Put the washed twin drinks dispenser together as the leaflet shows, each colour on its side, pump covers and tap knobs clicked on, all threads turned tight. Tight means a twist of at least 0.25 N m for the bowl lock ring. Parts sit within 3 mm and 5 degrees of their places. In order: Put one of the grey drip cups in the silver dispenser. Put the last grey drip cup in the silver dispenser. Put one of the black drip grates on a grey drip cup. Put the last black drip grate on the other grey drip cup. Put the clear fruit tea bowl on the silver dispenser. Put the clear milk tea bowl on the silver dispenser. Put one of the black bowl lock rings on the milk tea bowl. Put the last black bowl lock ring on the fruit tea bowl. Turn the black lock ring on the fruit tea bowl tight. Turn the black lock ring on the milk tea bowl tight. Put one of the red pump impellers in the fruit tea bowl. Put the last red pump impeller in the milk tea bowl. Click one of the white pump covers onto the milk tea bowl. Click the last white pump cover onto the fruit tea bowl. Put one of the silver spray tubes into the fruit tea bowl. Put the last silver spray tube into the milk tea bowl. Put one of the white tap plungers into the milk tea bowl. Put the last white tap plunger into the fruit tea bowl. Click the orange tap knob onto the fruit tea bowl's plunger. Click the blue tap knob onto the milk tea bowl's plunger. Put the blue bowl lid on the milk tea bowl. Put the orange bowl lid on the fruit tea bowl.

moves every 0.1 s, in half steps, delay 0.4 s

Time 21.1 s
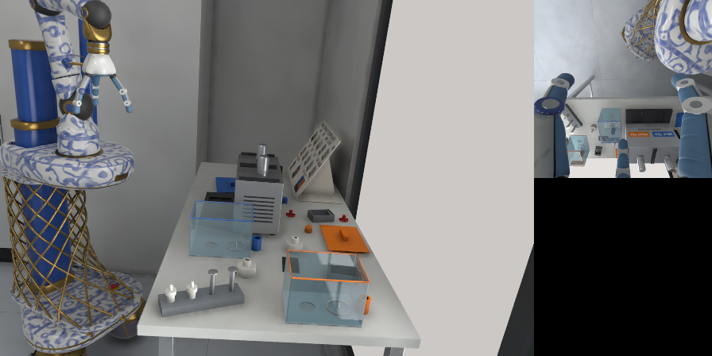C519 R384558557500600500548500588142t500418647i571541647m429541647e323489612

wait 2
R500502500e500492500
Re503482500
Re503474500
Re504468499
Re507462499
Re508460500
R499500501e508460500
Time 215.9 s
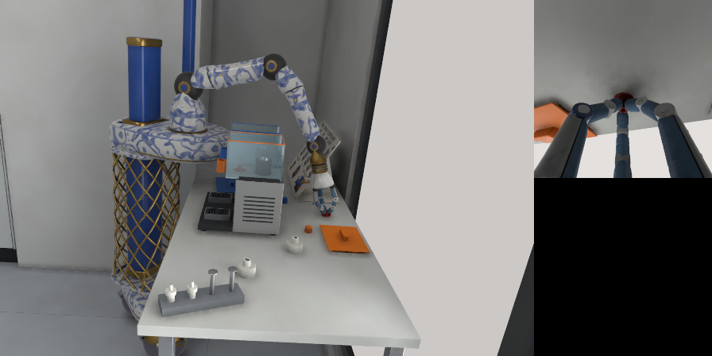C519 R571651618525596487576489565009t500490646i509507644m486507646e509526644

Rt500497499i503501500m499501499
Rt500496499i504502500m497502499
Rt500494500i504502501
Rt500494501i504501502m499501501
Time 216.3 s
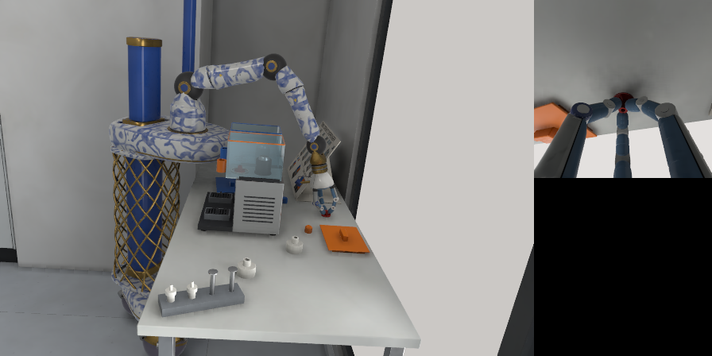C519 R571651618525596487576489565012t500488646i510507644m484508647e510526644

Ri503501502
Ri503501502
R500494500i504501502
R500484500
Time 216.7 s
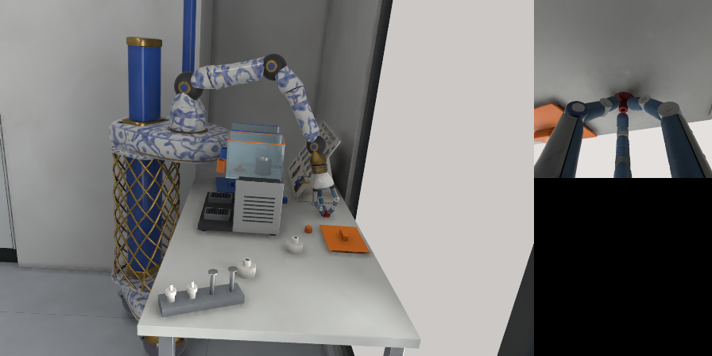C519 R571651618525596487576489565020t500483646i514509644m482510646e510526644

R500464500t500499500
R500444500e487460515
R500434500e484454515
R500438500
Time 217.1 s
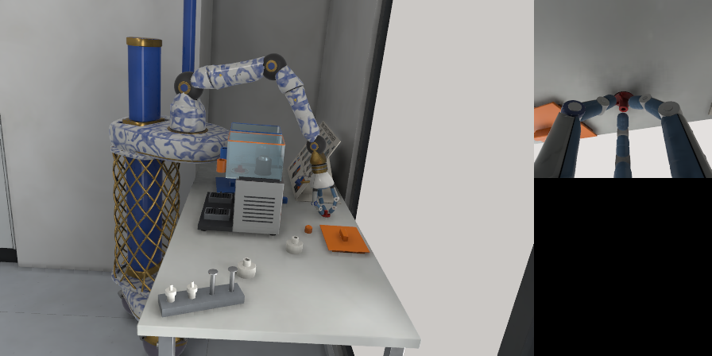C519 R571650618525596487576489565024t500480646i517510646m482510647e509525644

R501456499
R500476500
R500490500
hold
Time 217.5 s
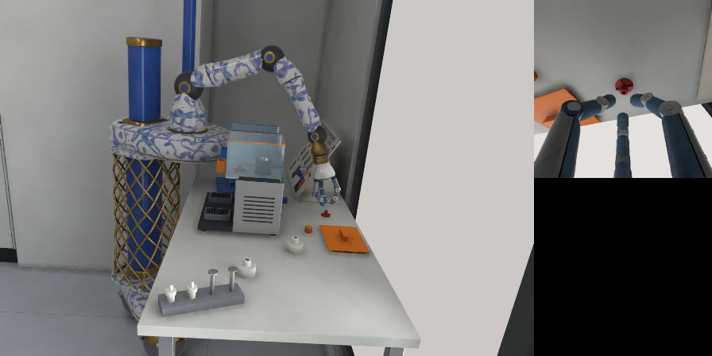C519 R571638618525596487575489565025t500479646i518510646m482510647e506515646

hold
hold
R500500500501500504500t500494500i505503500m495503500
R501498499504500510500t500489500i510506500m490506500
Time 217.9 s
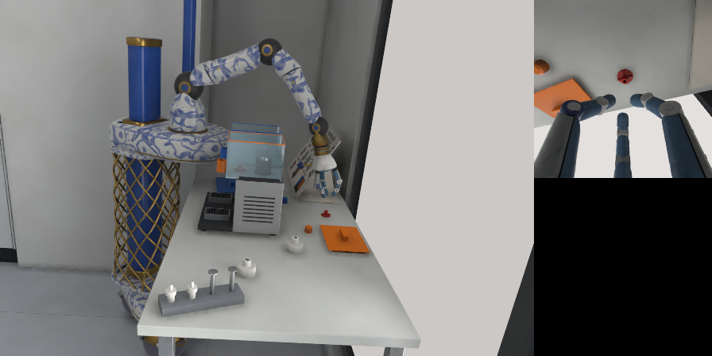C519 R571633618525596487575489565025t500479646i518510646m482510647e505513646

R504498499510500519500t500484500i514508500m486508500
R504498499515500524500t500483500i515509500m484509500
R504500499515500524500m489507500
R504498499512500521500
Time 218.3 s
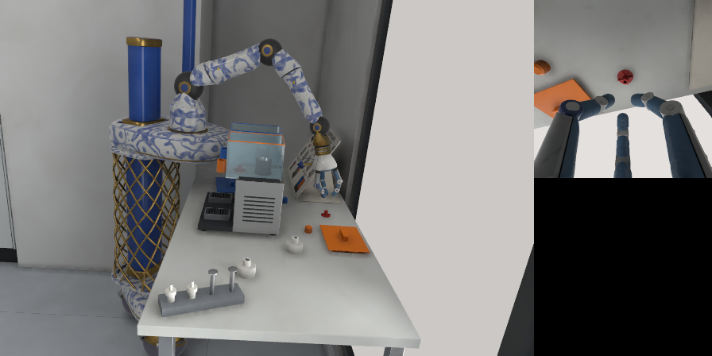C519 R571633618521597488576491565035t500474646i522513646m478512647e505514646

R501498499508500514500
R501500499504500507500
R500500500
hold
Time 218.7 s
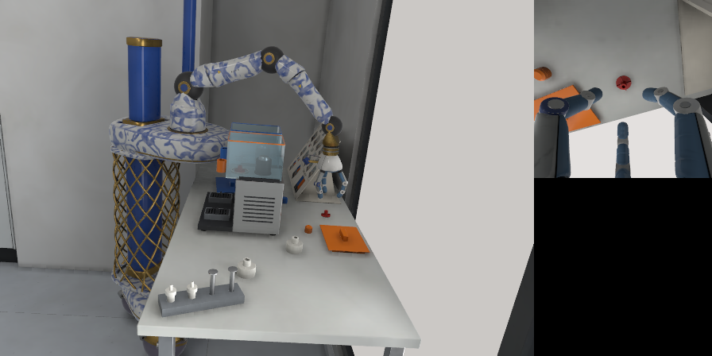C519 R571633618504600498577498564068t500457646i536521647m464521647e508522642

hold
hold
hold
R500510500t500505500i495497500m505497500
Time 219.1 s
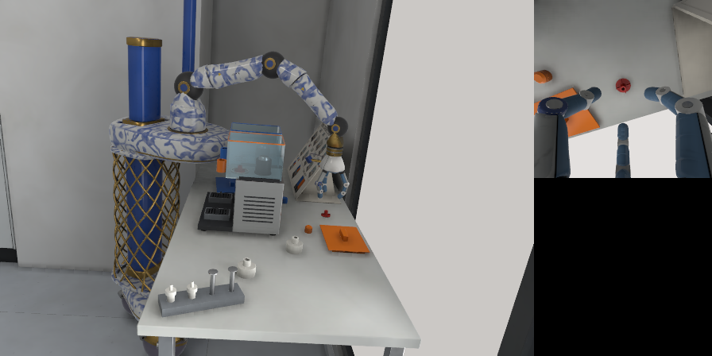C519 R571633618501600500577500564070t500457646i537521647m463522647e508524641

R501524501t500511500i490494500m510494500
R503546500t500512500i490494500m511494500
R503564500501500501500t500512500i489494500m511493500
R503562500t500511500i489494500m511493500
R503548500t500511500i489494500m511493500
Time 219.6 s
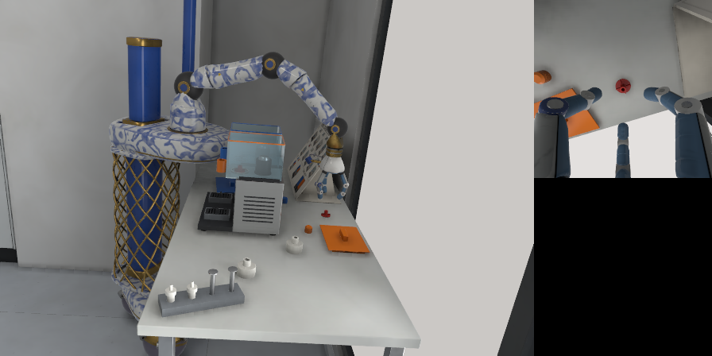C519 R572635618501600500577500564060t500462646i533519647m467519647e509526641

R500532500t500512500i489494500m512493499
R499518499t500512500i490494499m510494499
R500508500t500505500i495497499m505497499
R500502500t500505500i496497500m503498500
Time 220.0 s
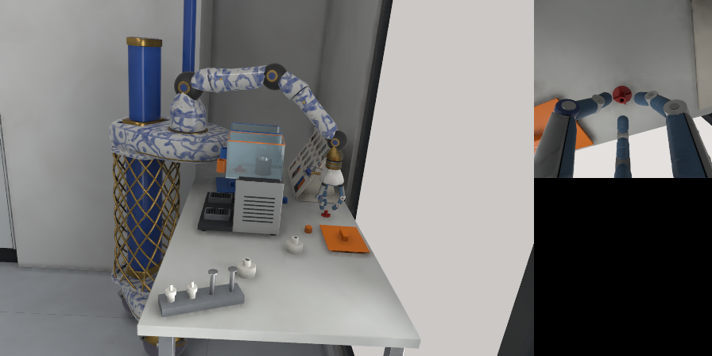C519 R572648618500600501577500564030t500477646i520512647m480511647e511536639

Rt500503498i495497497m505497497
Rt500507496i490494494m510494494
Rt500510494i487493491m514492491
Ri488494493m513493492
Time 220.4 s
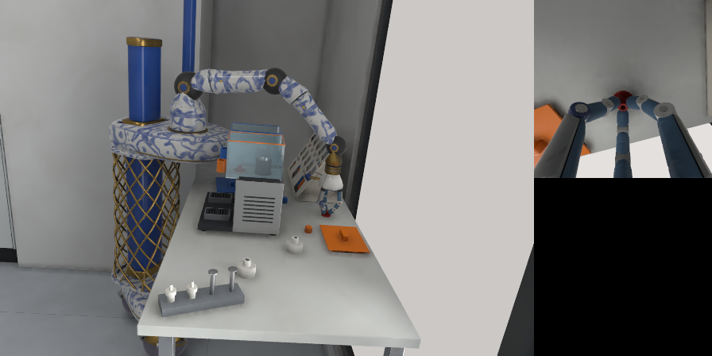C519 R572650618500600501577500564012t500486647i512507647m488507647e512538639

hold
Rt500509496
hold
R500496500
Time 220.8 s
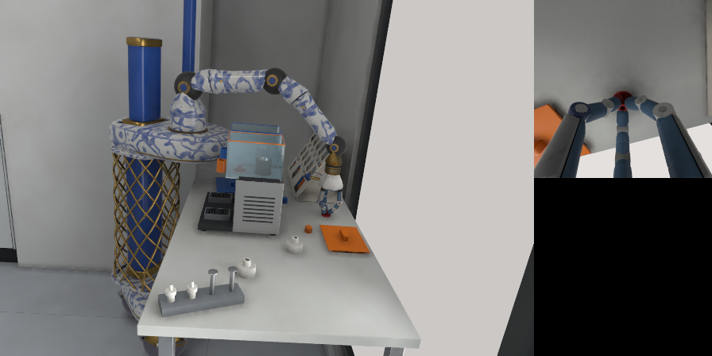C519 R572650618500600501577500564008t500488646i510506645m489505646e512538639

R500492500
R497480503
R494466508
R486446520499496501500
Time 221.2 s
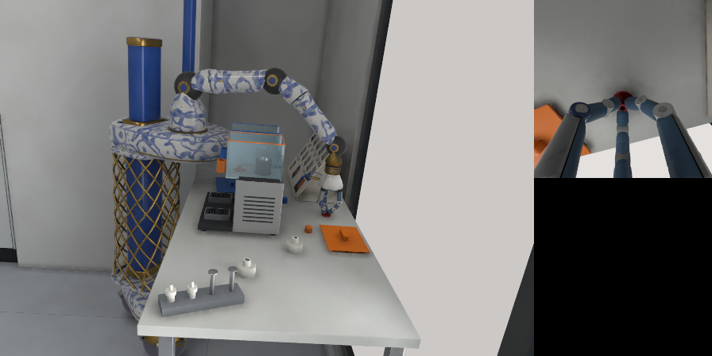C519 R572650618500600501577500564008t500488646i510506645m489505646e512538639

R475428532499494501500
R464414549500490500500
R454412564500488500500
R448414575500486503500e457402553
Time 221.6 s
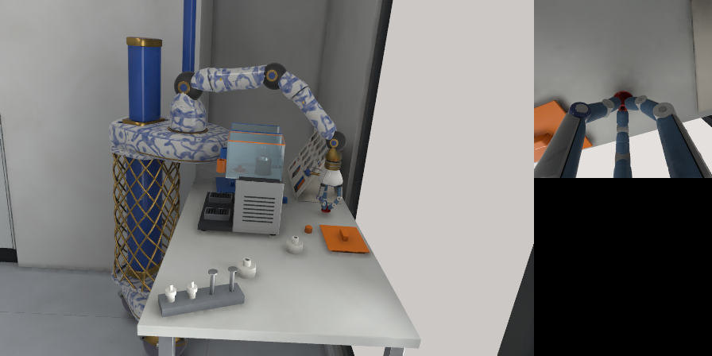C519 R571643620500600500576500565008t500488646i510506645m489505646e510530641

R446416583500486503500
R449420585501486501500
R450422590501484501500
R452424594500484503500
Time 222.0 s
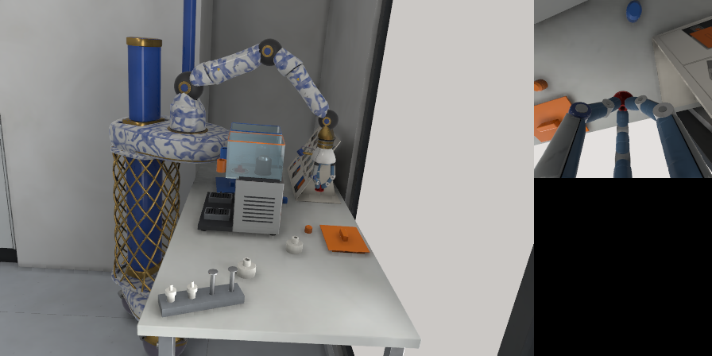C519 R561625633501600499570500571008t500488646i510506645m489505646e502508650

R454428597500486503500
R456426598500484503500t500509495i489495494
R459426598500484503500
R457428600500484503500
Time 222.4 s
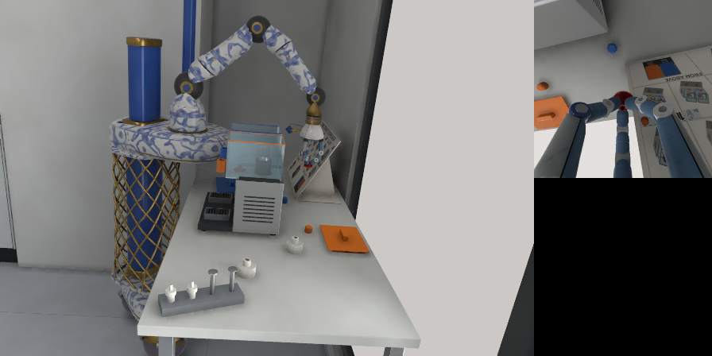C519 R551608652501600499562500579008t500488646i510506645m489505646e490492660

R457428600501486501500
R457428600500486500500
R459428598500484500500
R460430597501484501500
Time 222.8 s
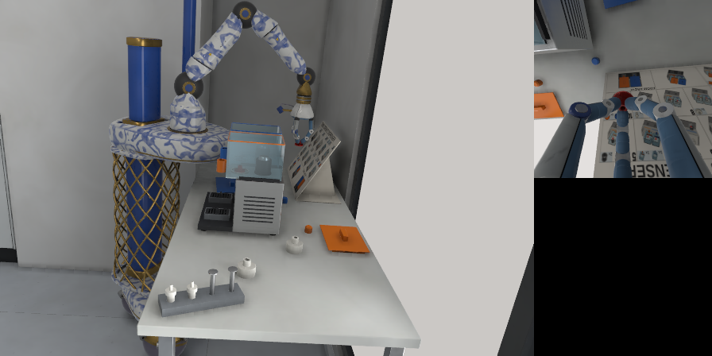C519 R541592673501600499553501585008t500488646i510506645m489506646e476481668

R460432594501486501500
R465440584500488503500
R471452567500490503500
R482468545501492501500
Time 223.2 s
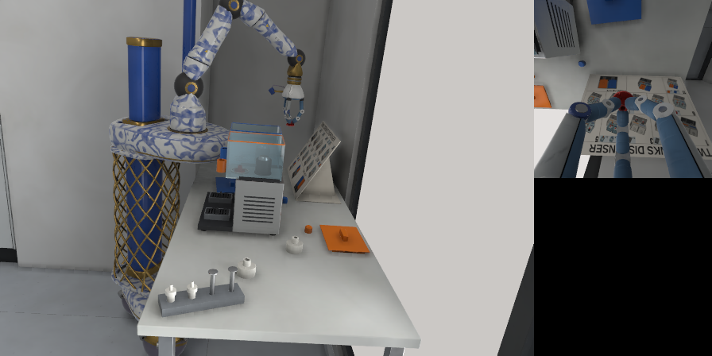C519 R532577694502600499543501590008t500488645i510506645m489506646e463475671

R491482525
R496494510
hold
hold
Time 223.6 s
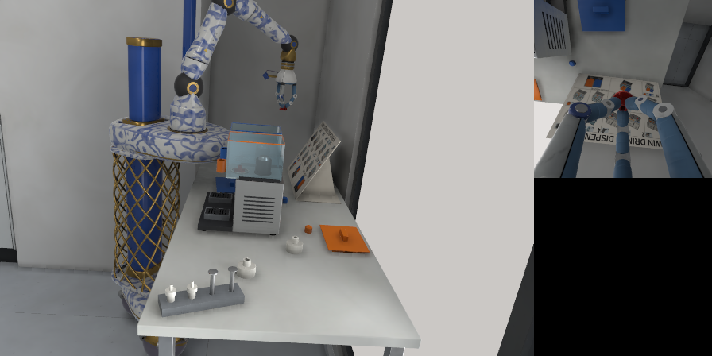C519 R525566709501600498535501594008t500488645i510506645m489506646e458473673

hold
B499498500
B495492500
B490483500
R497496497 B486475501
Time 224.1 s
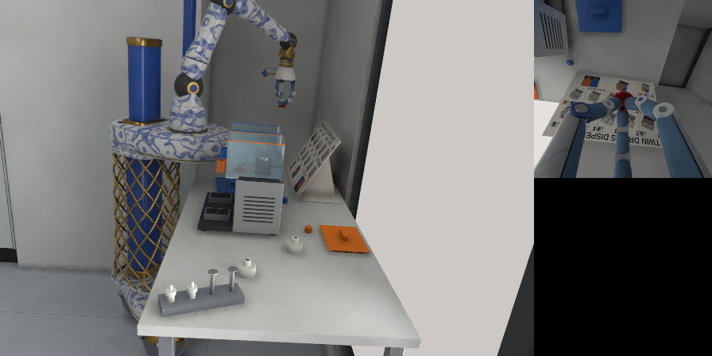C519 R524565710501600499535501594008t500488645i510506645m489506646e458473673

B482469501
B479464500
B477460500
B476459501
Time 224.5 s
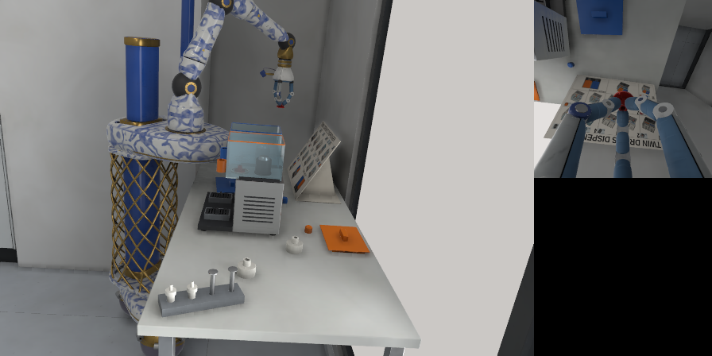C519 R520565707500600499535501594008t500488645i510506645m489506646e452473669

B476460501
B478462501
B481467500
B485473500
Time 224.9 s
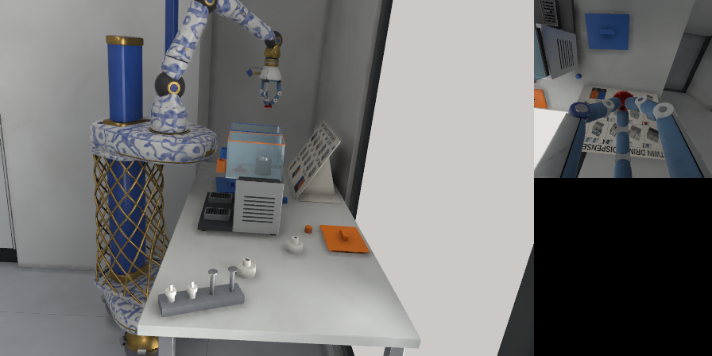C519 R504565697501600499535501594008t500488645i510506645m489506646e436473659

B489481500
B494490501
B500495500
B506490500
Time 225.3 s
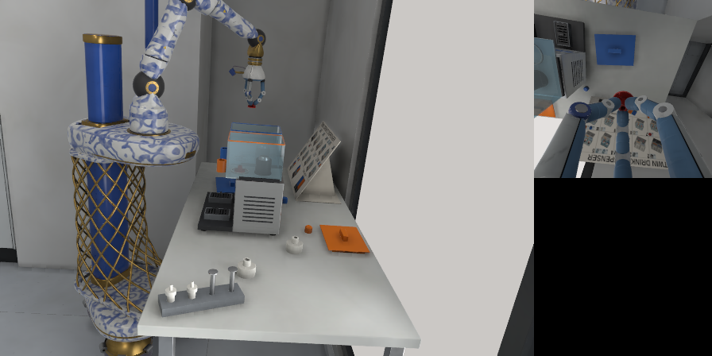C519 R488565688501600499535501594008t500488645i510506645m489506646e421473650

B512479500
Rt499509496i489495495m514492492 B517468499
B523459499
B527452499
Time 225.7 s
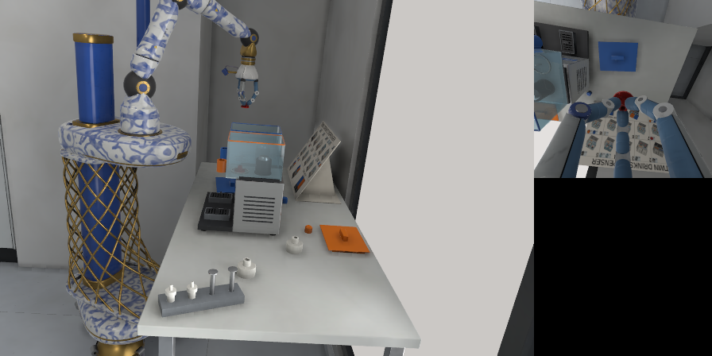C519 R485565685501600499535501594008t500488645i510506645m489506646e419473647

B529448499
B530445499
B530444499
R500500500 B529447499
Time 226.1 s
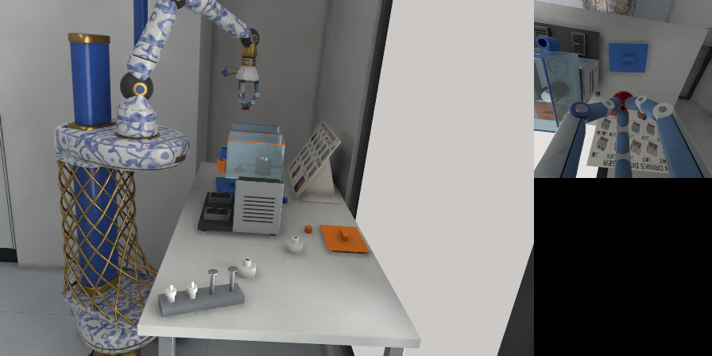C519 R485565667501600499535501594008t500488646i511506646m489505646e419473627

B526453499
B522460500
B518467500
B512478499
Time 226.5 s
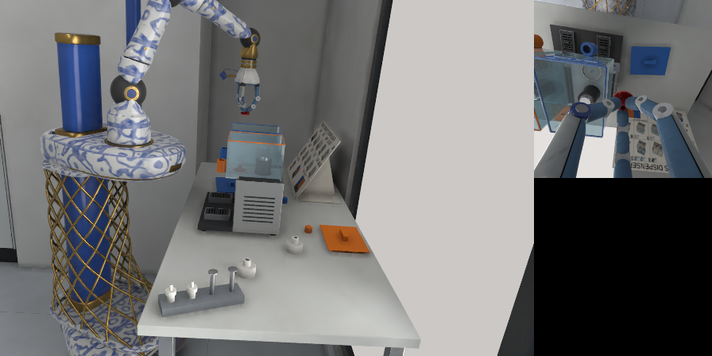C519 R486565640501600499535501594008t500488646i511506646m489505646e420473600

B506489499
hold
hold
hold
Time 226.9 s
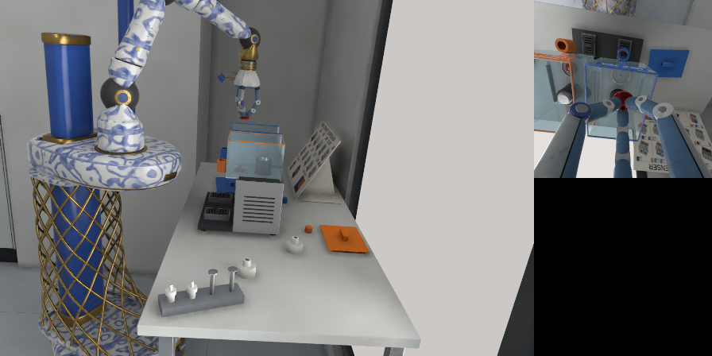C519 R486565620501600499535501594008t500488646i511506646m489505646e420473584

hold
R499504504
R496512510
R494526514
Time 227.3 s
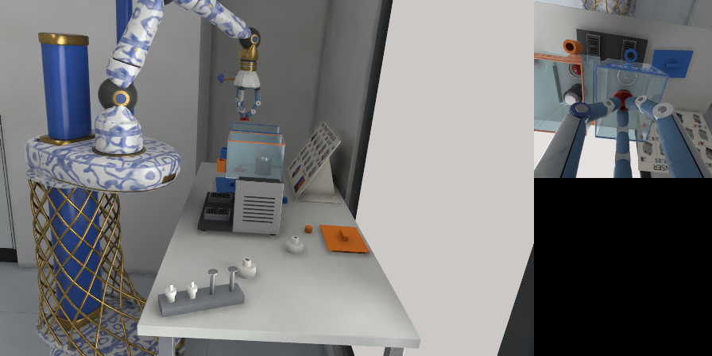C519 R486565619501600499535501594008t500488646i511506646m489505646e420473583

R495540515
R497544511
R498538507t499508495i488494493m513493492
R497526503501498499500
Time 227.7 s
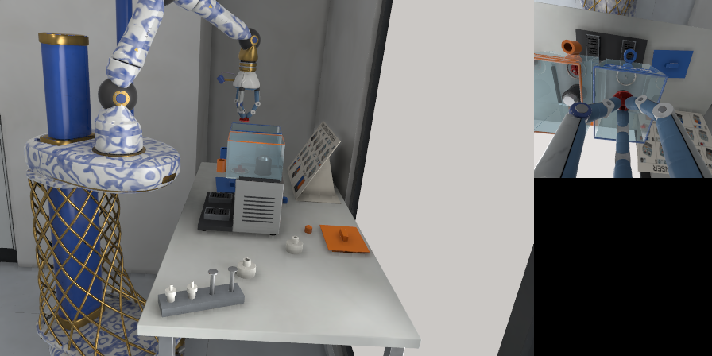C519 R486567621501600499535501594008t500488646i511506646m489505646e421474584

R499514501
hold
hold
hold
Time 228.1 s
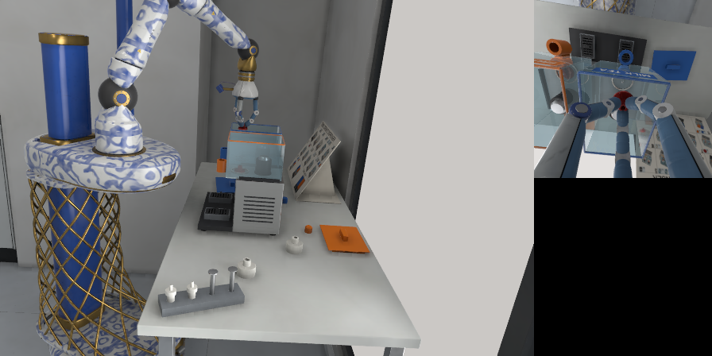C519 R485576623501600499535501594008t500488645i511506646m489505646e424476586

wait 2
R500506497
R501518496497500500500
R501540496
R500560497
R499568496
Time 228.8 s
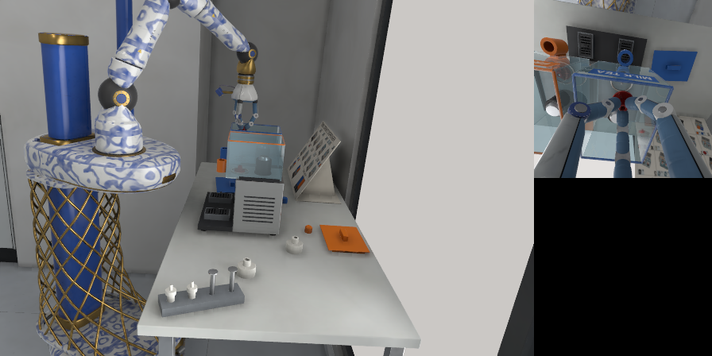C519 R485577623501600499535500594008t500488645i510506646m489505646e424476586

R497566497
R499544499
R500522500
R500512500
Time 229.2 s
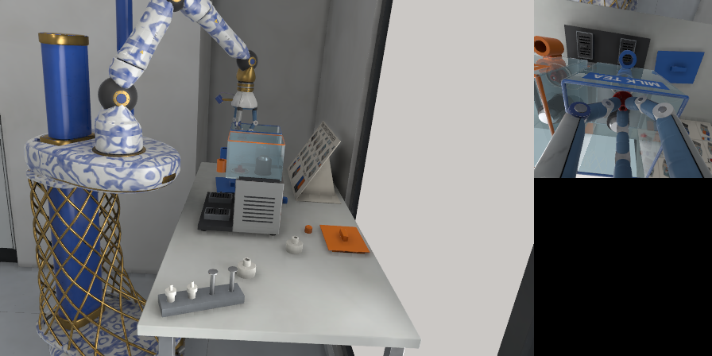C519 R486587622501600498535502594008t500488645i510506646m489505646e429479589

R500510500
R503508500t499508497i489494494m514494492
R503506500
R500504500
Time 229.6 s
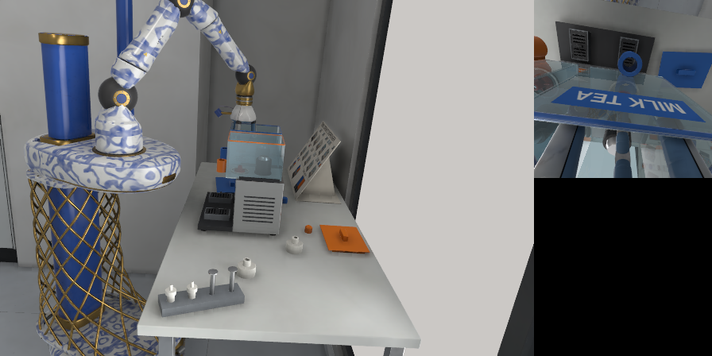C519 R486596622501600498535501594008t500488645i510506646m489505646e433481590

R499504499
hold
R500502500
hold
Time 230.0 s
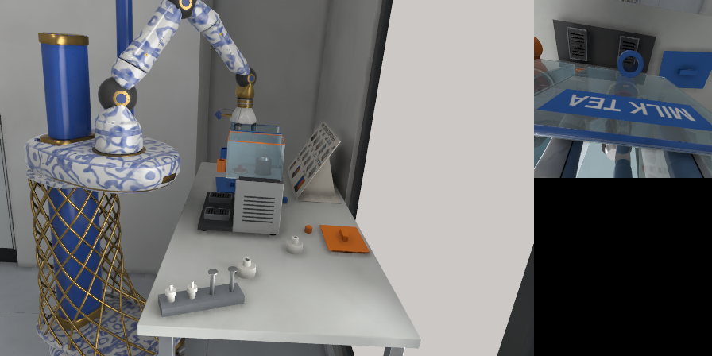C519 R486598622501600498535501594008t500488646i511506646m490506646e434482591

hold
R500502500499502501500
R500504500499502504500
R500510500500500508500
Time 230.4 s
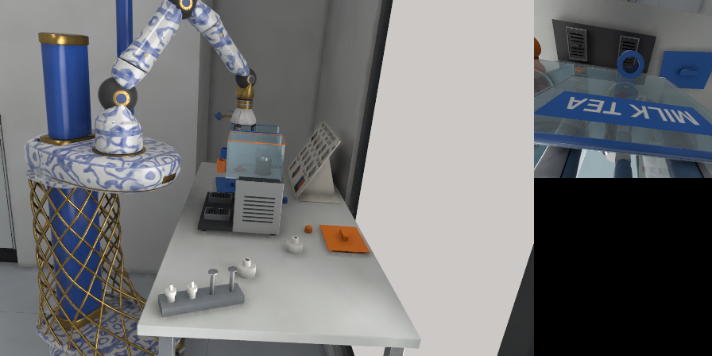C519 R486598622501600498535501594008t500488646i511506646m490506646e434482591

R500512500501500510500
R500512500500500508500
R499508499500500506500t499508495m513492492
hold
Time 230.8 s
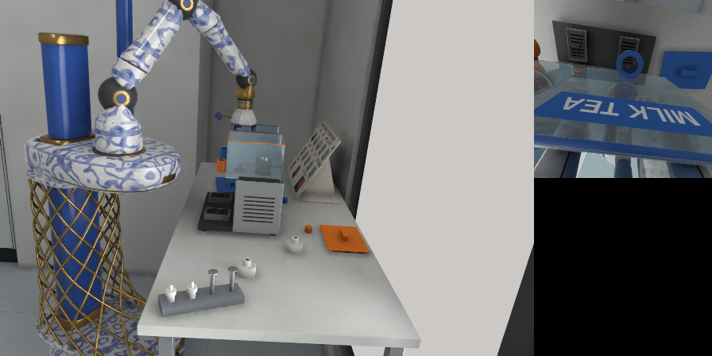C519 R486599622499600498535503594008t500488646i511506646m490506646e436483591

hold
R499500499
hold
Rt499506497i491496495m510494494
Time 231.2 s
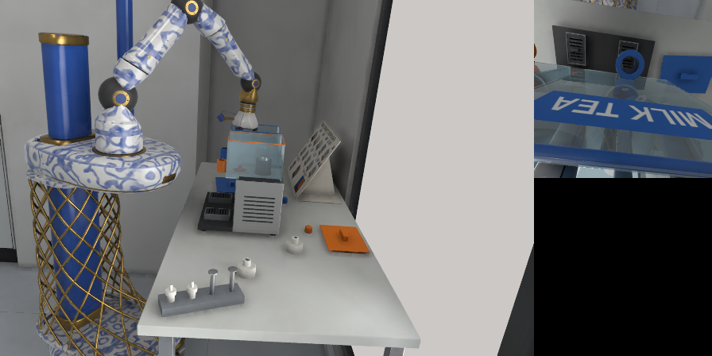C519 R486601622494600498535504594008t500488646i511506646m490506646e438485591

Rt500502499i497499498m504498498
Rt500499500i501500500m499500500
Rt500499500i501500500m499501500
Rt500498500i502501500m499501500
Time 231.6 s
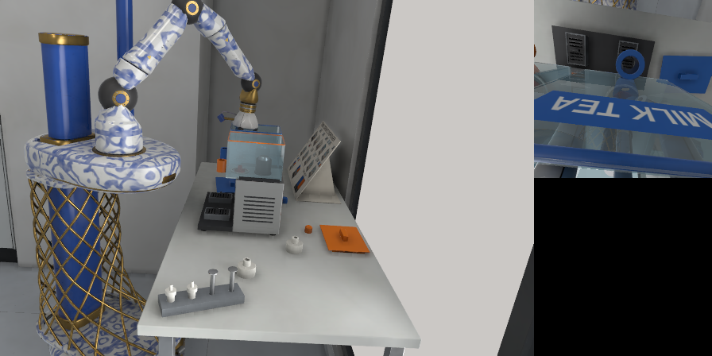C519 R486601622494600498535504594008t500488645i511506646m489506646e438485591

Rt500498500i502501500m499501500
Rt500497500i502501500m498501500
Rt500499500
hold
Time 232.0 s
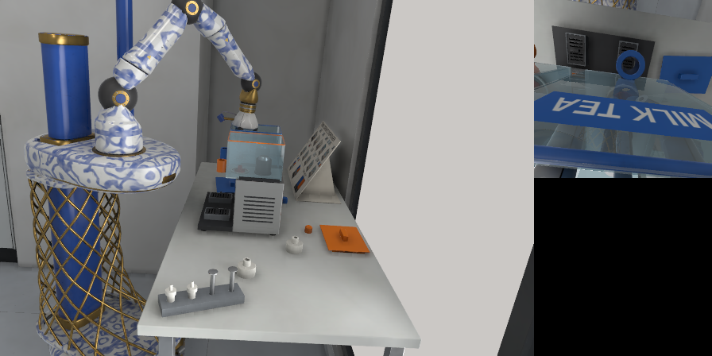C519 R486601622494600498535504594012t500486646i512507646m487507646e438485591

Rt500499500i502501500m499501500
R500498500m499501500
R500492500t500498501m499501500
R500480500t500498501m499501500
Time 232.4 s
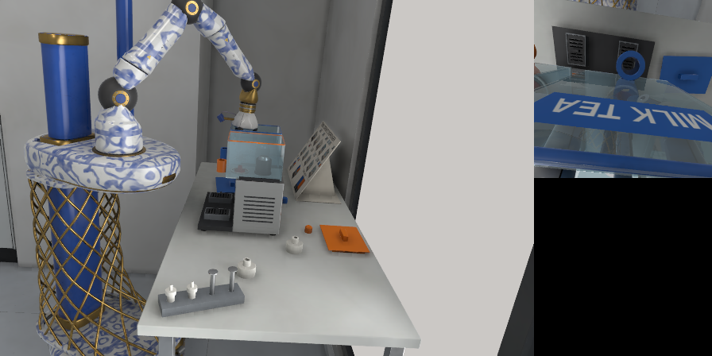C519 R486601622493600498535504594017t500484646i514508646m485508646e438485591

R500454500i501501501
R500430500
R500414500
R500408500
R500410500
